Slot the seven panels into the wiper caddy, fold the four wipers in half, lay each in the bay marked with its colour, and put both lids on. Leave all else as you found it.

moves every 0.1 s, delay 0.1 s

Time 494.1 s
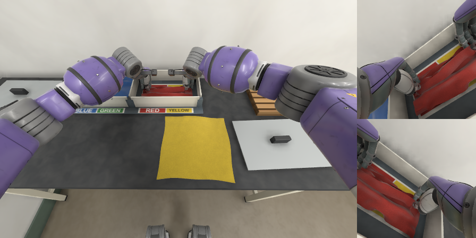C554 R510614374500600500495500600000t515546621i522557625m503555624r488552622e566551299 L465614373500600499497499400000t515457623i519444625m504448624r488451622e421563287 E500554

R500503500 L500504500
R500503500 L500503500
R500503500 L500503500
R500503500 L500503500m501508496
hold
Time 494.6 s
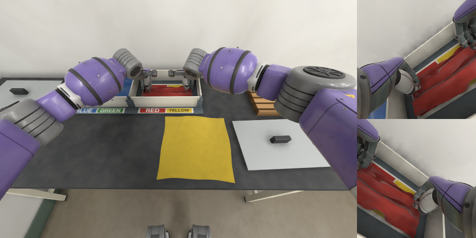C554 R510615374500600500495500600000t515546621i522557625m503555624r488552622e566551298 L465615373500600499497499400000t515457623i519444625m504448624r488451622e421564287 E500554

Li500523490
R500502500
Lt504468482
hold
Lt504467482m501507497
R500502499t504523487i498482492m501493496r500501500 L500503499t503471485i498520491m501505498r499499500
R500502498t502507496i498493497m501501499r500507500 L500503498t501488494i499507496m500496500r499491501
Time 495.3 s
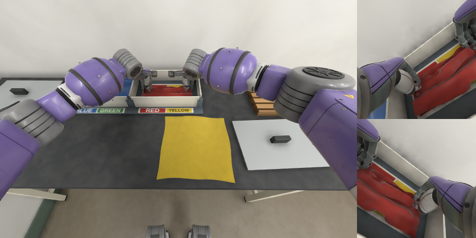C554 R510615374500600500495500600000t515546621i522557625m503555624r488552622e566551299 L465615374500600500497500400000t517458623i521445626m504450623r488451622e421564287 E500554

R500502497t500487502i498507500m501510501r500514500 L500503497t499509500i499493499m500486501r500485500
R500502497t500480503i498511500m501512501r500511500 L500503496t498516502i500488500m500486502r500481501
R500502497t500478504i499512501m500512501r500510500 L500502496t499519503i500486501m500486502r501489499
R500501497499500500500i499510501m500510501 L499502496i500488501m500490501r500495499
R500501497t500491501 L499503497t500509500i500491500m500492501
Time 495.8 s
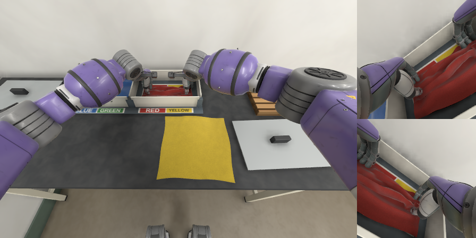C554 R510615373500600500495500600021t515530624i521566625m504566624r488566622e567552298 L465615372500600500497500400019t515470624i521436625m504436625r487433622e420564286 E500554

R500502497m500505501 L499503497
R500502497m500503501 L500503497t500507500m500496501
R500502496t500506500i500499500m500501501r500497500 L500503496t500501500i500496500r500501500
R500503497t501516497i500493499m500497500 Lt501486498i500505500m500503500r500502500
Rt502526493i500487497m500493499 Lt502472492i500514497m500508498
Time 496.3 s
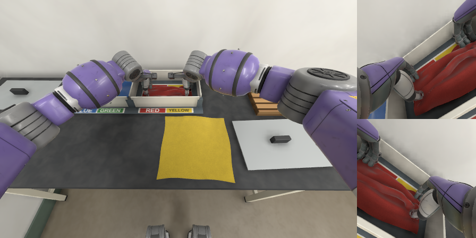C554 R510615371500600499495501600031t515525624i520571625m504572625r488567622e568552298 L465615370500600500497500400034t515477624i521427625m504429625r487433621e419565286 E500554

Rt503526491i500485496m500492498 Lt504464486i499521495m500512497
Rt501511496i500493498m500496499r500498500 Lt502477490i499514496r500502500
Rt500498501i500499500r500497500 Lt500495499i500505499m500503500r500503500
Rt499495503i500500501m500501502r500497500 Lt500502502i500502500m500500501r500504500
Rt499493503i500501501 Lt500504502i500502500r500504500
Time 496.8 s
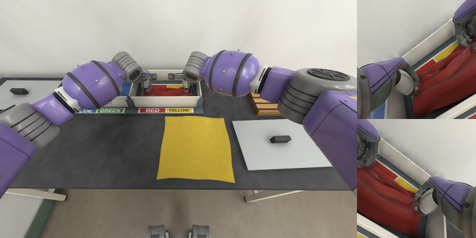C554 R510616371500600499495501600003t516545620i520561623m504564623r488564622e568552298 L465615370500600499497499400000t517452618i521439623m504440623r487436621e419565285 E500554

Rt499494502i500502501r500498500 Lt499506503i500501500m500500501
Rt500496502r500497500 Lt499506503i500499501m500499501r500502500
Rt500497502 Lt499506503i500497502
Rt500497501i500502501 Lt499505502m500498501r500502500
Lm500499501
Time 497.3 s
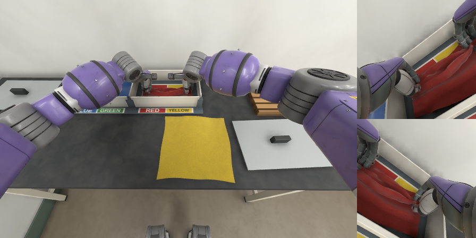C554 R510615371500600499495501600010t515538623i520562624m504564624r488560622e568552298 L465615370500600500497500400006t515460622i520440624m504440624r487440621e419565285 E500554

Lt500503501
Rt500498501 Lt500503501m500499501
Rt500503500i500499500m500499501 Lt500498500i501500500m500501501
R500502501t501515495i500492498m500496499 Lt502486495i500506498m500504499
R500501501t503527488i500485495m500492498r500499500 L500502501t503474488i500514495m500508497r500501500
R500501502t504529484i500483493m500491496r500498500 L500501502t504472484i499516493m500509496r500502500
Rt504525486i499483493 L500501502t503475486
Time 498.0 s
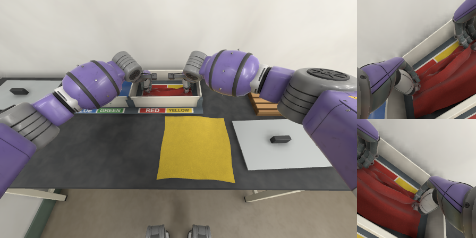C554 R510615371500600499495501600001t516543621i521559624m504561624r488560622e568552298 L465615370500600499497499400000t516455621i521442623m504442624r487442621e419565285 E500554

R500501502m501493497r500498500 L500501502i499516494
Lt504475486r500501500
R500501502i500482493m501493498 L499501502i499517493m501506498r500502500
Rt504525486m500492497r500499500 Lt504475486
Rt504525486 Li499518493m501506498
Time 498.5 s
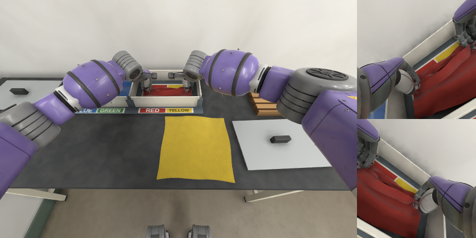C554 R510615371500600499495501600000t515546621i520559624m504559623r488557622e567552298 L465615371500600499497499400000t516454621i521442624m504445622r487444621e420565286 E500554

Ri497482492m500492497r500498500 Lt504474486
Lt504474485m500507497
Rt504525486i497481492 Li501519492r500501500
Lt504474485
L500502501m501507497
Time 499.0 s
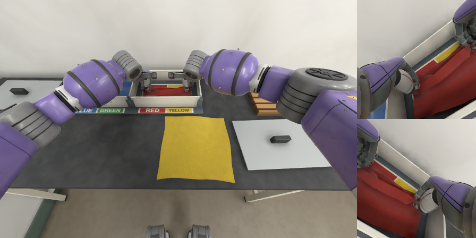C554 R510615372500600499495501600000t515547621i521559624m504558624r488555622e567552298 L465615371500600500497500400000t516453621i519441624m503446623r487446621e420565286 E500554

R500502503m501492497 L500502503
R500502506i500480492 L500502505
R500502507 L500502507t504473485
R500502507t505526485 L500502508
R500502507m501491496r500499500 L500502508i500520492m501507497
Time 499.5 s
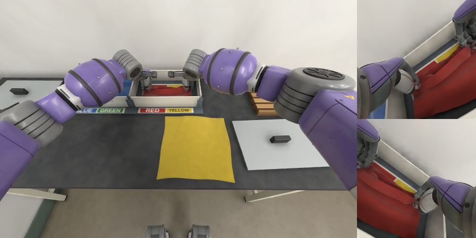C554 R510615373500600499495501600000t515547621i522558625m504558624r488555622e566552299 L465615373500600500497500400000t516454621i520442624m504446623r487446621e421564287 E500554

R501502508 L500502508r500501500
hold
R500502503
hold
Lm501507496
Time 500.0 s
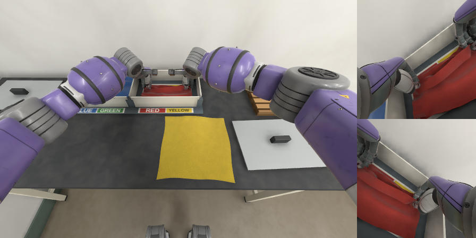C554 R510615376500600499495501600000t516546621i523558625m505558624r488554622e564552299 L465615376501600500497500400000t516453621i517441625m504447624r487447621e423564288 E500554

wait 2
R500500500 L499501501
R500498500 L499499500
R500495500 L499495500500500501500
R500491500501499500500 L500492500
R500489499 L500490499
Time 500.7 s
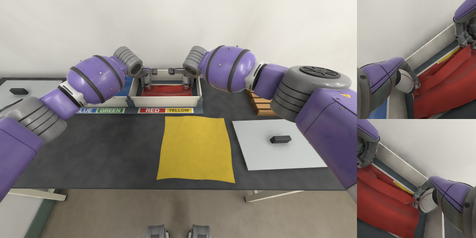C554 R510614376500600499495501600000t516546621i524558625m505558624r488554622e564551299 L465614376500600500497500400000t517453621i517441625m504447624r487447621e423563288 E500554

R500491497 L500491496
R500493495 L499493494
R500495493 L500495493
R500497493 L500498493
R500499495 L500499495
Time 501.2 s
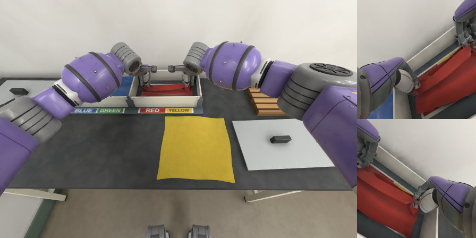C554 R510610373500600500495500600000t516546621i524558625m505558624r488554622e567550299 L465610373500600500497500400000t517453621i517441625m504447624r487447621e421562287 E500554

hold
R500500499
L500500500
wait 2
R500500499 L500500499
R500500497 L500501497
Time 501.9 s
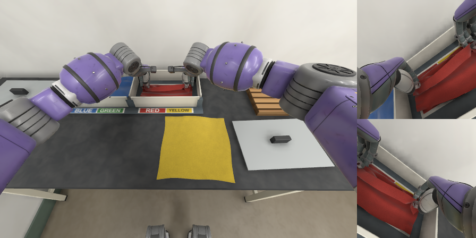C554 R510610373500600500494500600000t516546621i524558625m505558624r488554622e568550298 L465610372500600500497500400000t517453621i517441625m504447624r487447621e420563287 E500554

R501501495 L500501496
R501501494 L500501495
R500501494 L500500495
R500501494 L500501495
R500502494 L500501495
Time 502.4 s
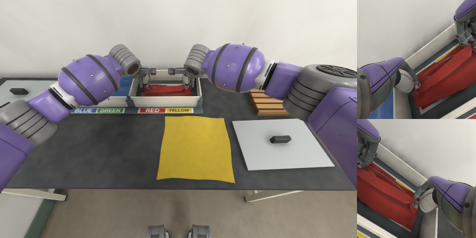C554 R510610370500600500494500600000t516546621i524558625m505558624r488554622e570550298 L465610370500600500497500400000t517453621i517441625m504447624r487447621e418563286 E500554

R500502494500501500500 L500501495
R500501494 L500501495
R500501494 L500501495
R501502494 L500502496
R500503494e503498500 L500502496
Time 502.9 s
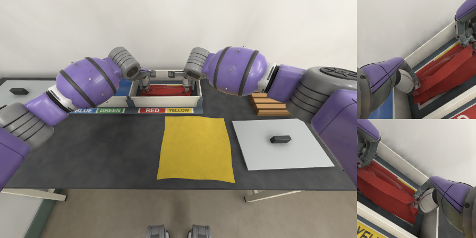C554 R511611367500600500495500600000t516546621i524558625m505558624r488554622e572551297 L465611367500600500497500400000t517453621i517441625m504447624r487447621e417564284 E500554

R500503495 L500503496501501500500
R500503495 L500504496
R500504495 L500504497
R500504496 L500504498
R500504497 L500504498
